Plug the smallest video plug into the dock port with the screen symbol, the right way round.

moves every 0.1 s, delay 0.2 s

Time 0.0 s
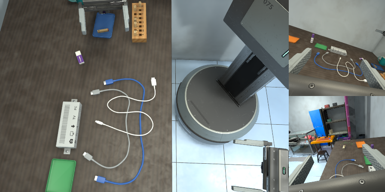C570 R475645350514507401401495486110e496679458 L562667261401507512511487599110e686687236

hold
R498503493500502499500
R494508482501506498500
R490515467502511497500
R486519457502515496500
R485523453502518495500
R485525454503519494500
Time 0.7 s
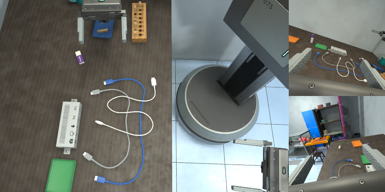C570 R472649341504509400400498496110e495681453 L562667261401507512511487599110e686687236

R487526458504519494500
R488526462504519493494
R489527464504519493500
R491527467504519493483
R492527470505519492500
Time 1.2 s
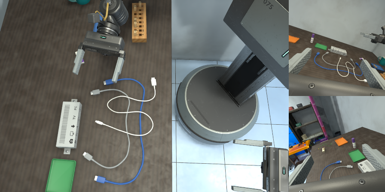C570 R466662319473516405404508528110e494689435 L562667261401507512511487599110e686687236

R493527474505519492489
R494525476505519492500
R495525478505519492489
R495524480506518492500
R497525482506518492489e510504461
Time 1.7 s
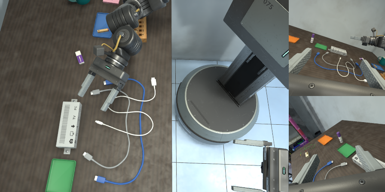C570 R462675305448529420420516558075e497694415 L562667261401507512511487599110e686687236

R498523483506518492500
R499522484506518492488
R498520486506518492500
R499520487506518491489
R500519488507518491500
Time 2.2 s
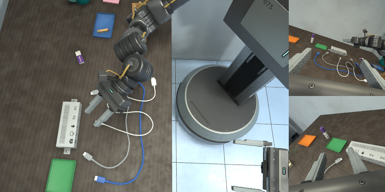C570 R461687296431544442444518581048e501695396 L562667261401507512511487599110e686687236

R501518489507517492489
R502517490507517492500
R502516491507517492500
R503515491507517492500
R502513491507517492500
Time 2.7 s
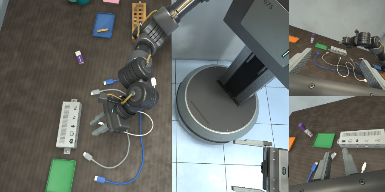C570 R461697290426560471474514596026e508690378 L562667261401507512511487599110e686687236

R503511492507516492500
R503510493506515493500
R503509495505512495500
R502506496504509496500
R502503498503506497500
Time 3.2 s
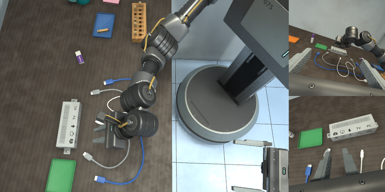C570 R462703286430572500503503600026e516680360 L562667261401507512511487599110e686687236

hold
hold
hold
R499508507499502500500
R499516514499506501500
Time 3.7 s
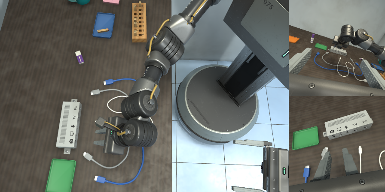C570 R463704285433574507510499599026e520673354 L562667261401507512511487599110e686687236

R499525523500509501500
R499529528500511501500
R500534531500512500500
R500532529500512500500
R500525523500509501500
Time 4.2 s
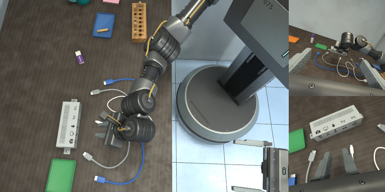C570 R462715295434573515523501597026e518681359 L562667261401507512511487599110e686687236

R500517516500507501500
R500508508
hold
hold
R497507501501499501500
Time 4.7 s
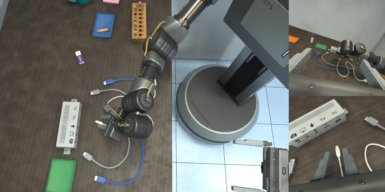C570 R462724303435573523535501594026e517689364 L562667261401507512511487599110e686687236

R494514503502498502500
R493517504
R494514503
R496509501
R497506501
hold
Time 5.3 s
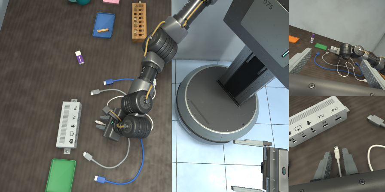C570 R460730304434571524534500594026e517690365 L562667261401507512511487599110e686687236

hold
hold
R499502501500500500474
R499501501
hold
hold
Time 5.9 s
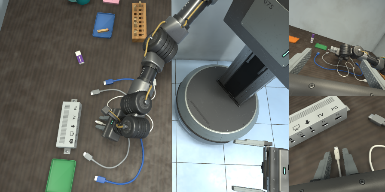C570 R459731304434571524534500594026e517689365 L562667261401507512511487599110e686687236

hold
hold
hold
R497493497500498500500
R494487492500495500500
R488484483500490500500
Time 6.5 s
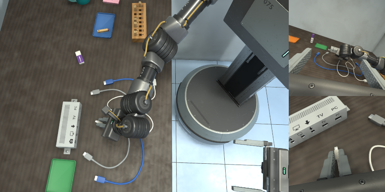C570 R459731304433571524533500594010e517690365 L562667261401507512511487599110e686687236

R483489476500486501500
R478496474500484501500
R477502476500484500500
R482504484499487500500
R488503493499491500500
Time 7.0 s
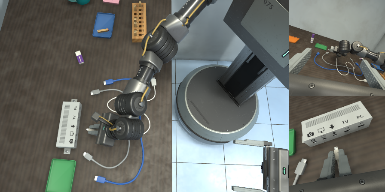C570 R451727295430570510514499599010e516682361 L562667261401507512511487599110e686687236

R494503498
R498501500500498500500
hold
hold
hold
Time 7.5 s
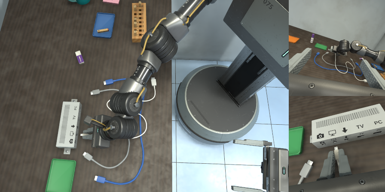C570 R447728291429570502503500600010e516679360 L562667261401507512511487599110e686687236

R496499500
R492499499
R491499499
R493499500
R495499501
R497500501
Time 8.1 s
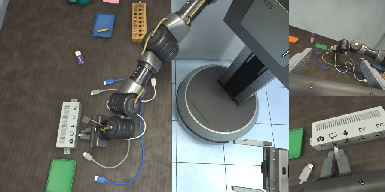C570 R444728291429571502503500600010e516676358 L562667261401507512511487599110e686687236

R496500501
R496500501
R496500501
hold
hold
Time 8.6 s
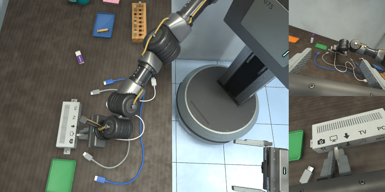C570 R443728291429571502503500600010e517675357 L563667261401507512511487599110e686687236

R494500500
R492500501
R491500501
R491500501499500502500
R490500501
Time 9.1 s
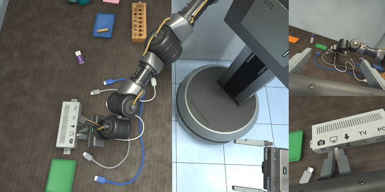C570 R443728291430571502503499600010e518674356 L563666261401507512511487599110e686687236

R489500501
hold
R492500501
hold
hold
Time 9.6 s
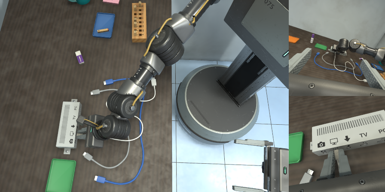C570 R442728291430571502503500600010e519672354 L563666261401507512511487599110e686687236

R495500500
R497500500
R500500500
R502500500
hold
